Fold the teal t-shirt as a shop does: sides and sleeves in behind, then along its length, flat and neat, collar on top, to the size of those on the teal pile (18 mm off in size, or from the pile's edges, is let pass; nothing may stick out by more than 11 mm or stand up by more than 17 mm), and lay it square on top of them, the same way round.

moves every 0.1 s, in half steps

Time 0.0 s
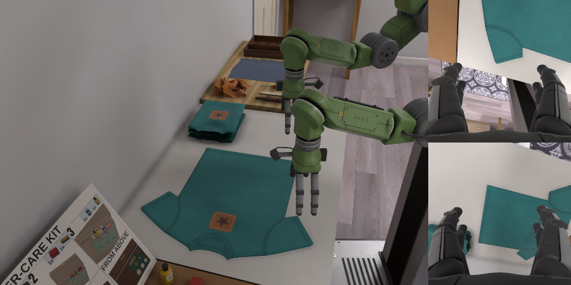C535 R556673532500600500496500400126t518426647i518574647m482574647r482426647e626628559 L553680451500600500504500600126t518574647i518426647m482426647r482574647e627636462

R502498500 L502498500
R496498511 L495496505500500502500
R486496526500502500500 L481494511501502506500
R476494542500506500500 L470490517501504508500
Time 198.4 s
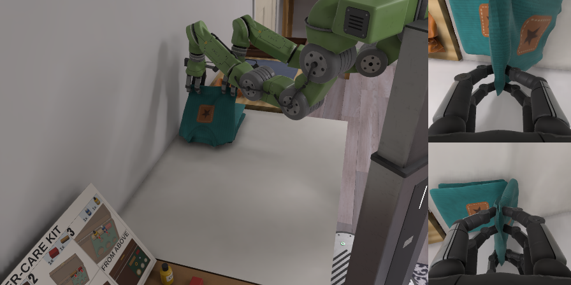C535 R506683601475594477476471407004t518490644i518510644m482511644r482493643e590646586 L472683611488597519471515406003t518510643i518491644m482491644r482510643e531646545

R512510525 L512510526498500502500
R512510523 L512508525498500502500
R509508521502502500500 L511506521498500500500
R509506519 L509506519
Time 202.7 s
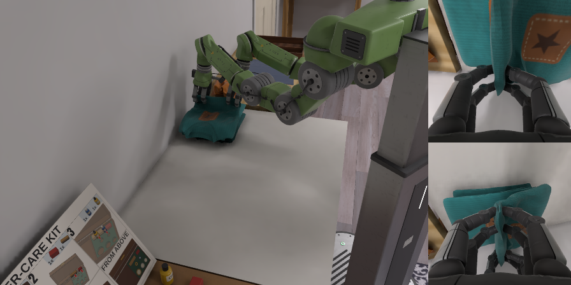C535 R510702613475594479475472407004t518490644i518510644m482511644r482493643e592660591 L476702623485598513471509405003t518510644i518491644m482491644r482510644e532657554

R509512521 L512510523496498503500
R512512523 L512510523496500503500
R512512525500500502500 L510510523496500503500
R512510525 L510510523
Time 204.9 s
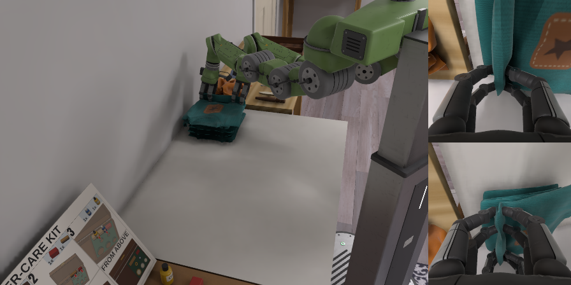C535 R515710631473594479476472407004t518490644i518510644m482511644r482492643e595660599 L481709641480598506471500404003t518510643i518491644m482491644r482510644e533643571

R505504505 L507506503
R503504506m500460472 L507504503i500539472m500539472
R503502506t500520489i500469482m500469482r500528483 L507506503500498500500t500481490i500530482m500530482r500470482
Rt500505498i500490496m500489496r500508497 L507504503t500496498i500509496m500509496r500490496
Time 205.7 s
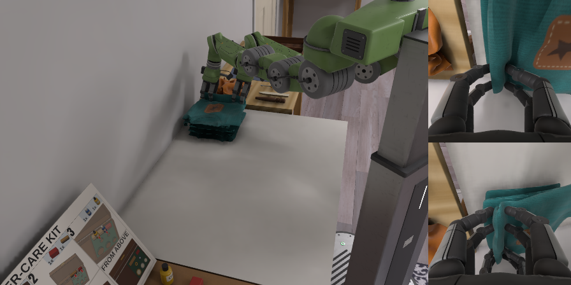C535 R516709633473594480475473407019t518483645i518518646m482518646r482481646e596659600 L482709644480598506472500404021t518517646i518481647m482481646r482519646e533638573

R505496503500500502500t500486502i500513501m500508500r500492500 L504500497t501516502i500491500m500491500r500509500
R505496503i500504501m500502500r500498500 L504498499502500502500t500511502i500498500m500498500r500502500
R503492506501500504500t500491500i500506500m500507500r500493500 L504496499503500504500t500516501i500495500m500494500r500506500
R505490507t500498500i500503500 L506494501503500504500m500496500
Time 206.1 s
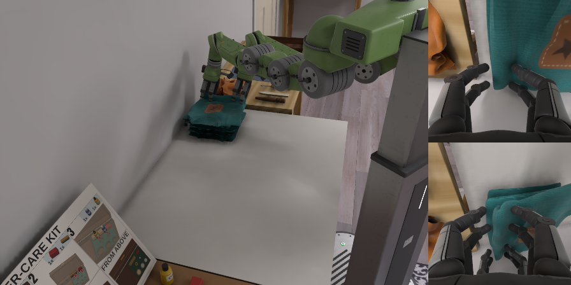C535 R516708635471594480475473407042t518469647i518528647m482525647r482475646e596659601 L483708645479598506472500404040t519529647i518473647m482474647r482526646e534638573

R505492507501500504500 L506494501505500503500t500511500
R505492505 L507494503t500505500
R505492507502500502500 L507494505502500502500t500494499i500509498m500509498r500491498
R505494509502502502500 L505492507505502503500t500480496i500525492m500525492r500476493
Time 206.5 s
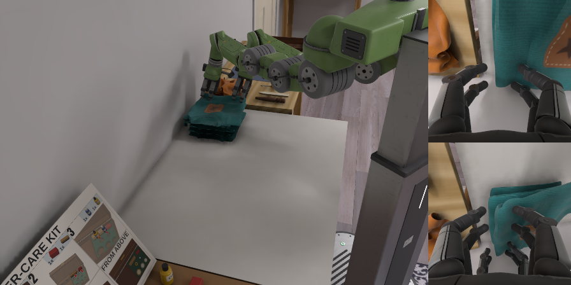C535 R517707637470593481476473407045t518469647i518530647m482530647r482470647e597660602 L483707647477597508472502404051t519538647i518472646m482471646r482529646e534638574

R508496511503502504500 L507494507t500467490i500540482m500539482r500461483
R508494511 L509496507504500501500t500498501i500491502m500491502r500508502
R506496511 L507494509t500510504
R506498511500500502500 L507496507504500501500t500518506i500470510
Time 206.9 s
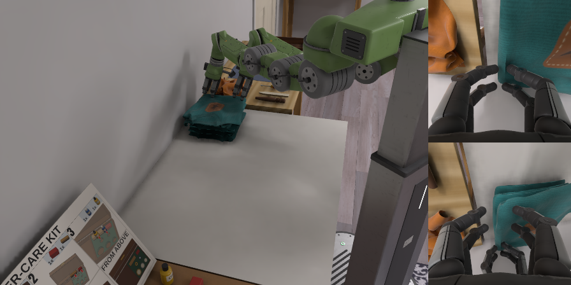C535 R518707639468593482476474407045t518469647i518530647m482530647r482470647e598660603 L484707650476597511472504404025t519524646i518483644m482481644r482519644e535637575

R506496511503500504500 L507492505505500503500t500508501i500486502
R507494507503500504500 L508498501503500504500t500502500i500496501
R505494503 L506492501505500503500t500499499m500499500
R504494501502500502500 L506492499i500501500
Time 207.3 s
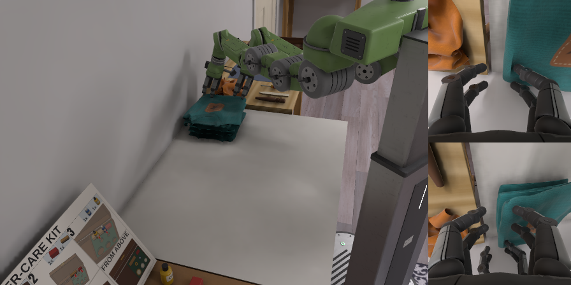C535 R519706642466593483476474406045t518469647i518530647m482530647r482470647e599660603 L485706652474596514471506404046t519531647i518469647m482470647r482529646e536639574

R504490499 L505490495
R505484495 L505482493
R505476493 L504478489
R506470489500500498500 L504470487500500498500
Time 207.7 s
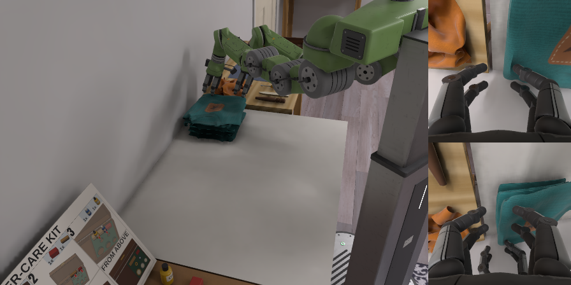C535 R519703641465592484476475406045t518469647i518530647m482530647r482470647e599661603 L485703652474595514471507404044t519530646i518470647m482470646r482529646e537641573

R508468485 L504468483e497506494
R508468485 L502466484
R506470485 L502470484
R504472485498500498500 L502472484500500498500
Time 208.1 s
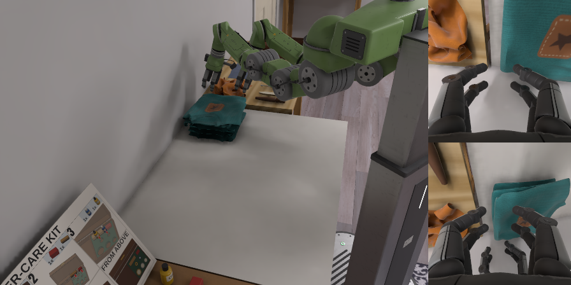C535 R520696639466593484476475406045t518469647i518530647m482530647r482470647e600660602 L485696649475596514471507404044t519530646i518470647m482470646r482529646e537642571

R506478485 L501476482
R506480483 L500478484502500498500
R503480481502500500500 L499482482
R503480481 L499480480500500498500
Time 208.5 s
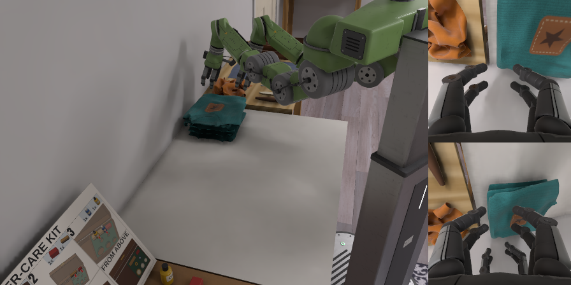C535 R521692635467593484476475406045t518469647i518530647m482530647r482470647e599659600 L485692646476596515471508405044t519530646i518470647m482470646r482529646e536644569

R503482481502500498500 L499480478500502498500
R503482479 L497482478502502498500
R501480478 L496484476502500498500
R501482478 L496482474
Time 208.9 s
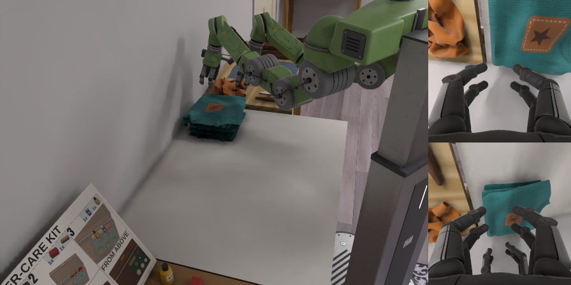C535 R521688631468593485475476406045t518469647i518530647m482530647r482470647e599659598 L484688642478596516471509405044t519530646i518470647m482470646r482529646e536645566

R500484476502500498500 L496482472500500498500
R500484474 L496484472
R500482474 L494484471502500498500
R500484474 L493484469
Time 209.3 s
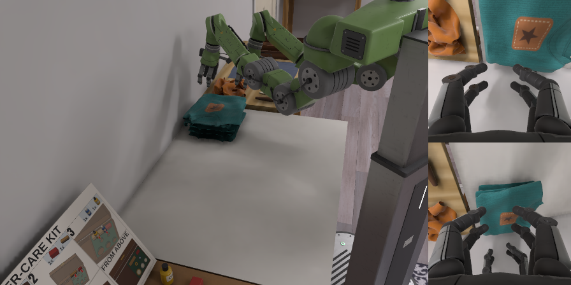C535 R520684626469594486475477406045t518469647i518530647m482530647r482470647e598658595 L482685636479596517471510405044t519530646i518470647m482470646r482529646e535647562

R500486472502500498500 L493484469500500498500
R499486470 L493486467499500496500
R499486470 L493486465
R499488468 L493488465502500498500
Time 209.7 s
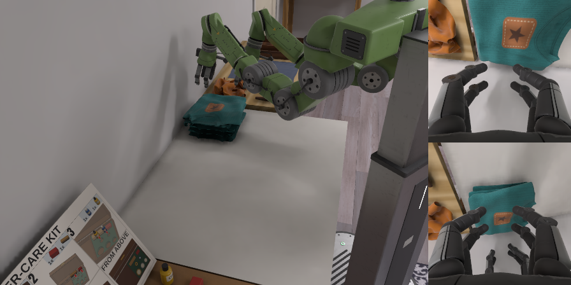C535 R520681620469594486475478406045t518469647i518530647m482530647r482470647e598658592 L480682629481597517471511405044t519530646i518470647m482470646r482529646e534648558

R497488468500500498500 L492488463
R497488466 L492488461500500498500
R497490464502500500500 L492488461500500498500
R497490464 L492490459502500498500
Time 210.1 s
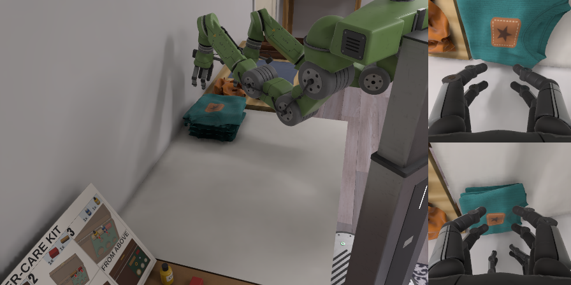C535 R518679612470595487474479406045t518469647i518530647m482530647r482470647e597658588 L478679621482597518471513405044t519530646i518470647m482470646r482529646e533649553

R497490464502500498500 L491492457
R497494466 L490494461500500498500
R499496478 L494496477
L501498492
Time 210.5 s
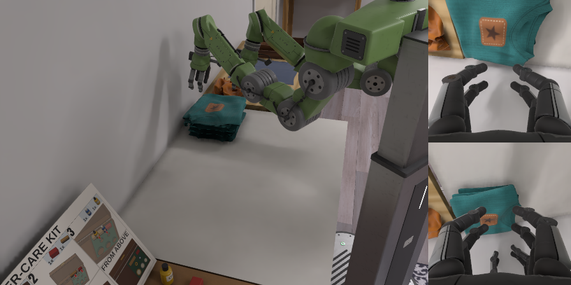C535 R517678606471595488474480405045t518469647i518530647m482530647r482470647e596657585 L475678613484597519471514405044t519530646i518470647m482470646r482529646e532650548

hold
hold
R505498503500496500500t500504500i500497500m500497500r500503500 L503498495500504500500t500498500i500503500m500503500r500498500
R505498507502492502500t500506500i500494500m500495500r500505500 L502496490500508500500t500496500i500505500m500505500r500495500
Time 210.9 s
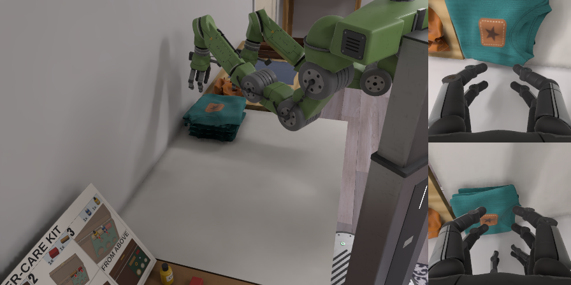C535 R517678606472595487475480405044t518470647i518530647m482530647r482470647e596657585 L476678613484597519470514406043t519530646i518471647m482470646r482529646e532650548

R508498511504490501500t500506500m500495500 L504498487498508502500t500495500i500505500
R508500513504488499500t500505500i500494500m500495500r500505500 L504498487498508502500t500496500i500505500m500505500r500495500
R508502515504488499500t500504499i500495499m500495499r500504499 L504498487498512502500t500496500i500504500m500504500r500496500
R508500515504488501500t500512496i500484495m500484495r500516495 L504498485496512503500t500497500i500506499m500506499r500495499
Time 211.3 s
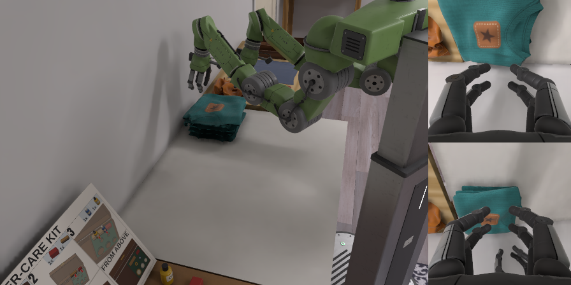C535 R518679609473595488483483403030t518477647i518523647m482524646r482476646e596656587 L476678610484597519463512408032t519525646i518477647m482476646r482524646e532651546

R508500515504486501500t500503499i500496499m500497499r500503499 L506500483496512503500t500487496i500519493m500518494r500482494
R507500517506484501500t500498501i500502501m500502501r500499501 L505500481498514502500t500498499i500504499m500503499r500497499
R507500519506484501500 L507500481496514503500t500501501i500496502m500496502r500503502
R509502519506484501500 L507498483496516503500i500490503m500491503r500509503
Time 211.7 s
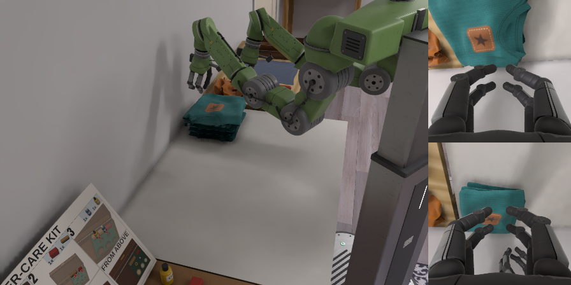C535 R519679613473596488495486401025t518479646i518520646m482521646r482480646e597655588 L476679606484597519454509412019t519519645i518485645m482484645r482516645e533653544

R509504519506482501500 L507500483496516503500
R507504519506482501500 L507500481496516503500i500497500
R507504519508480501500 L509502480496518503500
R509504519508480501500 L509502480496518503500
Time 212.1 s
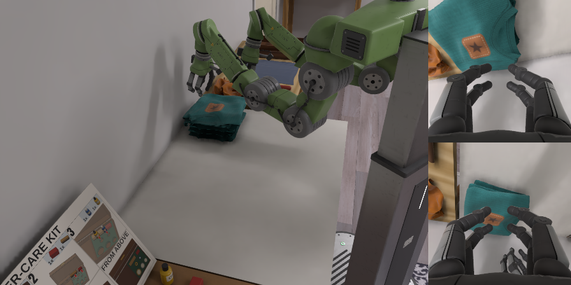C535 R520680617474596489510492401027t518478647i518522647m482522646r482479646e597654590 L477679602485597518442506419028t519522647i518478646m482478646r482522646e534655542

R509504519508480501500 L511502482496518503500
R507506517508480501500 L514502484496518503500
R506508515506478501500 L514502486497520505500
R506506515506478501500e499500506 L514504486496520503500e509502491
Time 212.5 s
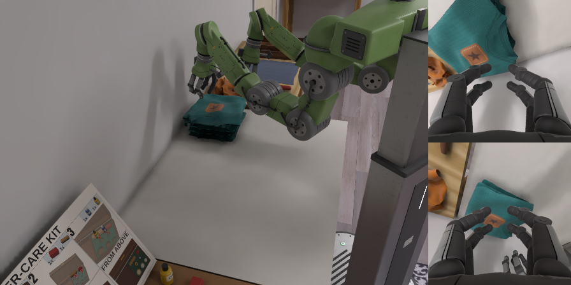C535 R521682621476597490525497403027t518478647i518522647m482522646r482479646e597653591 L480680599485597518431503428028t519522647i518478646m482478646r482522646e536657539

R506506513509478503500e499502506 L515504490496520503500e511496490
R504508512509478503500 L517504491495520505500
R503510510508478501500 L519504493494522503500
R503508510508478499500 L519504493494524503500
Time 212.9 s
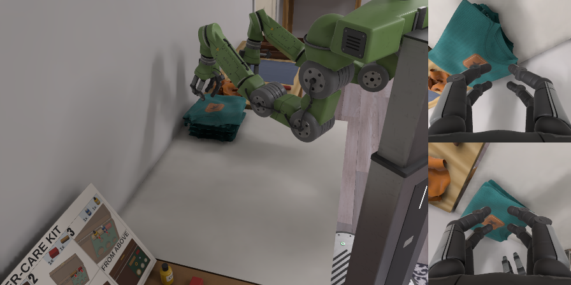C535 R521684624476597492542503409027t518478647i518522647m482522646r482479646e597654592 L483681597486597517420499440028t519522647i518478646m482478646r482522646e539657537

R503508508508476499500 L519506493494526503500
R503510508506476499500 L519510493494526503500
R501512508506476499500 L519510495494526503500
R501512508506478499500 L521512495494526503500
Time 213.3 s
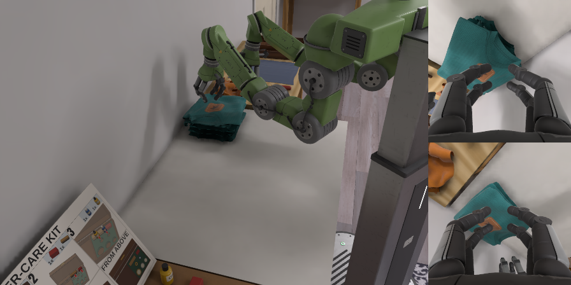C535 R521687626479597493558506419027t518478647i518522647m482522646r482479646e597653593 L486684595486598516410495457028t519522647i518478646m482478646r482522646e541660536

R501512506506478499500 L523514494494524503500
R501514506508478499500 L523514494494524503500
R499514506508478499500 L523516494494526503500
R499514506506478499500 L523518494494524501500
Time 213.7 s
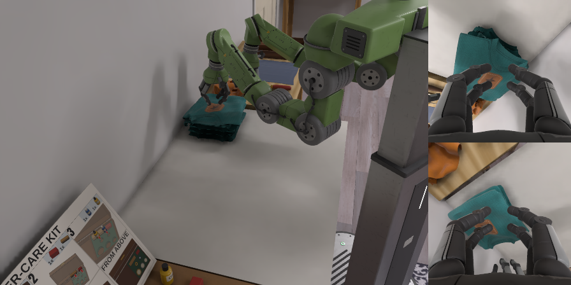C535 R521690628481598494571509430027t518478647i518522647m482522646r482479646e596652593 L491687594487598514403491476028t519522647i518478646m482478646r482522646e544663535

R499514506506478499500 L523518494494524501500
R499516506506478499500 L524518496494524503500
R499514504506480501500 L524518496494522503500
R499512504506480501500 L524518496496520503500
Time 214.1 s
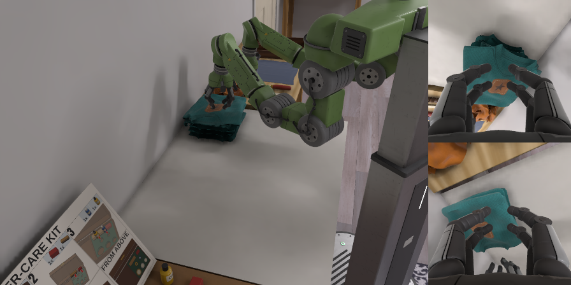C535 R520694630483598495581512443027t518478647i518522647m482522646r482479646e595652594 L496692593488599512401489494028t519522647i518478646m482478646r482522646e547666533

R499514504506482499500 L522518497496520503500
R498514502504484499500 L522518497494520501500
R498514502504484499500 L522516497496518501500
R500514502504484499500 L520518497496518503500
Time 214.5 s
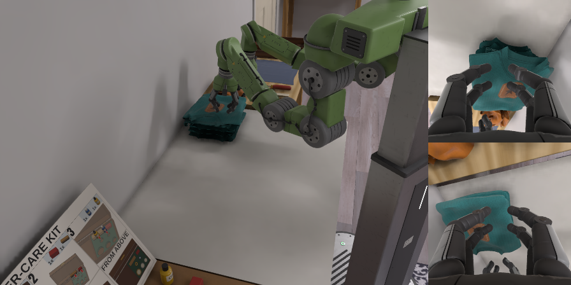C535 R519697631484599496588513455027t518478647i518522647m482522646r482479646e594652594 L500696593489599511401488509028t519522647i518478646m482478646r482522646e549670532

R500512502504484499500 L520516497496518503500
R498510500504486501500 L520514499496516503500
R498510500504488501500 L518514499496514501500
R500512500504488499500 L516512498498512500500
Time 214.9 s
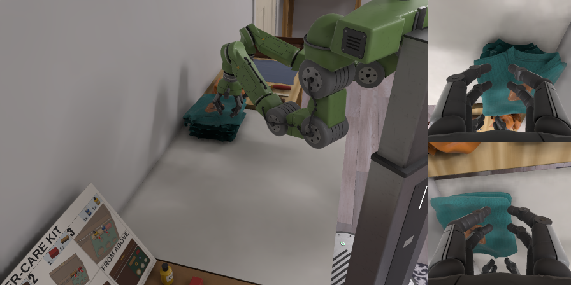C535 R518700631484599497593514466027t518478647i518522647m482522646r482479646e594652594 L504700593488599510403486521028t519522647i518478646m482478646r482522646e552673531

R500508500504490499500 L514510498498510500500
R500506500504492499500 L512510500498510502500
R502504500502494500500 L510504498
hold
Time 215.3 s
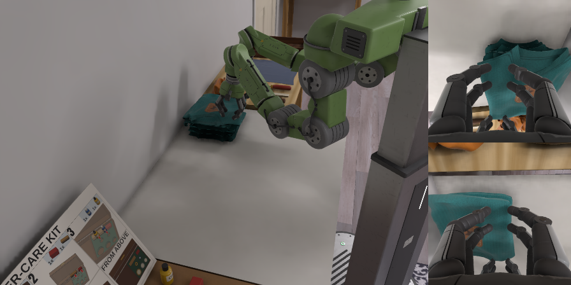C535 R518702631485599499595514472027t518478647i518522647m482522646r482479646e593653593 L506702593488599509405486528028t519522647i518478646m482478646r482522646e553675530

L502498500
hold
Lt500502500i500498500m500498500r500502500
R502502498 L502502500
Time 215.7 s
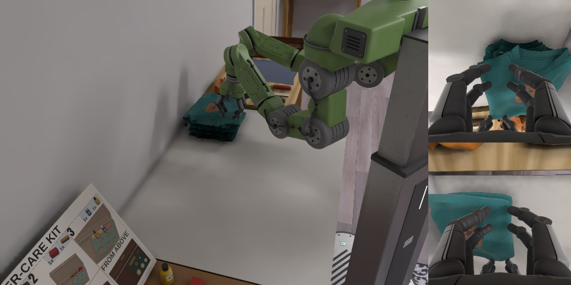C535 R518702631485599499595514472027t518478647i518522647m482522646r482479646e593653594 L506702593488599509405486528029t519523647i518477646m482478646r482523646e553675530

R500504498 L502506500
R500508498500500498500 L502510500498500500500
R500510498 L502512502e500498502
R498512498502502498500 L502514502e502498502
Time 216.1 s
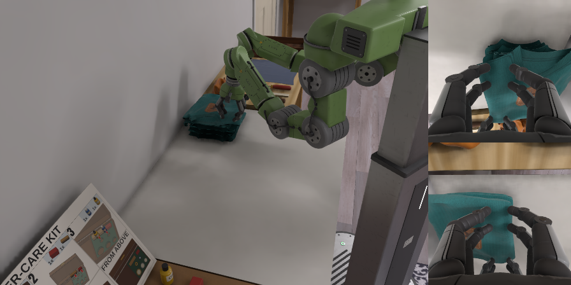C535 R517704631486599499595513472027t518478647i518522647m482522646r482479646e592652594 L506705593488599508405486528032t519524647i518476646m482476646r482524646e553675530

R500514498 L502514502e502502502
R499512496500500498500 L504516501498500500500
R500510498500500498500 L502512502
R500508500 L502510502
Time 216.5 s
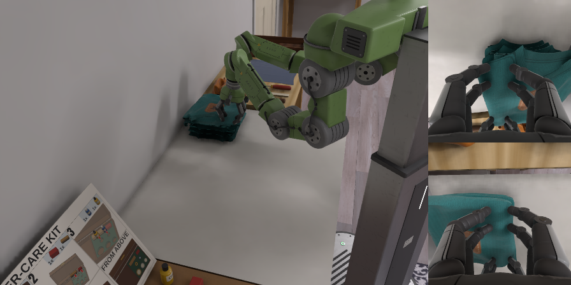C535 R516708631488599499595511472027t518478647i518522647m482522646r482479646e591652594 L506708594488599507405487528032t519524647i518476646m482476646r482524646e553676530

R502508498 L502506500
L502504500
hold
hold
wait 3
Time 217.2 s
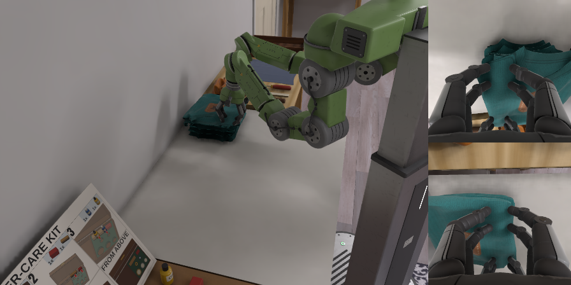C535 R516708631488599499595511471027t518478647i518522647m482522646r482479646e591652593 L506709594488599507405486528032t519524647i518476646m482476646r482524646e554677530

R502500498 Lm500499501
Ri500501500
hold
Lm500499500
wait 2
R502500500m500500501 L502500500
L502502500
L502504500
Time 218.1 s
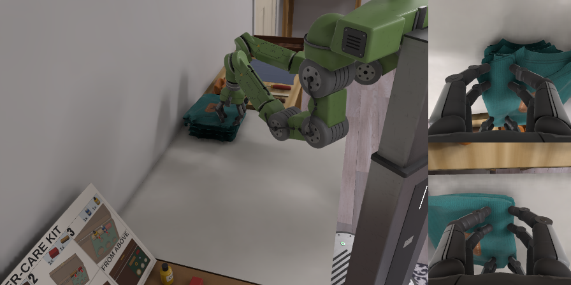C535 R516708631488599499595511472028t518478647i518522647m482522647r482479646e591652593 L506710594488599507405486528032t519524647i518476646m482476647r482524646e553677530

L502504500
L502504498
R502502500t500500499 L502506498
Ri500499500
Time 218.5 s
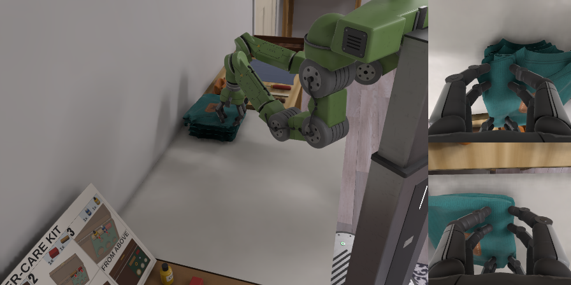C535 R516709631488599499595511472028t518478646i518522646m482522647r482479646e591652593 L506710594488599508405486528031t519524647i518477646m482477646r482524646e554677530

Li500499501r500501501
Rt500499500m500501499 L500504500m500498501
hold
Lm500498501
Rt500500501 L502504498
Rt500501500i500496499m500496499r500504499 Lm500498501
Rt500506498i500490497m500490497r500510497 Lr500501500
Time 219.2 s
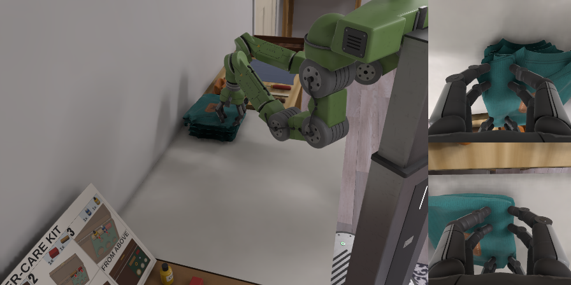C535 R516709631488599499595511471027t518478646i518522646m482522646r482479646e591652593 L506710594488599508405486528031t519524647i518476647m482476646r482524647e553677530

Rt500509497i500485496m500485496r500514496
Rt500506498i500490497m500491497r500509497 L502502500
Rt500502500i500496499m500497500r500503500
R502500500i500500501m500502502r500499501 L502504498
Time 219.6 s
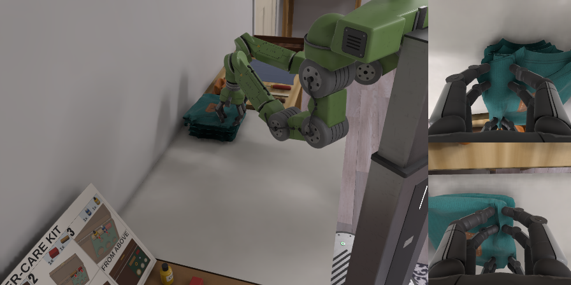C535 R516709631488599499595511472011t518484645i518512644m482512644r482489644e591652593 L506710594488599508405486528032t519524647i518476647m482476647r482524647e553677530

Rt500499502i500502502m500503503r500497502 Lm500498501r500501500
Ri500502502m500503502
Rt500499501i500502501
Rr500499501
hold
Rr500499501
Ri500501501 Lt500499500i500501500m500499501r500499500
Ri500502501m500501501r500498501 Lt500496499i500505499m500505499r500495499
Rt500498501i500504501m500504501r500496501 Lt500492498i500512497m500512497r500488497
